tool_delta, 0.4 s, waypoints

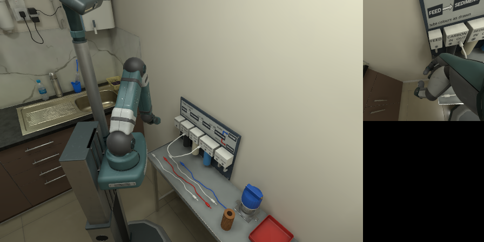R -198 867 1167, -52 61 60, 85 42 31, 12, tips 18 28 107, 17 66 108, 6 43 74. Base. Camera 1933, 1 59 81, 100 -3 0

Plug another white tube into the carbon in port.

R376548541494485469501t500500500i500500500m500500500 B500500500
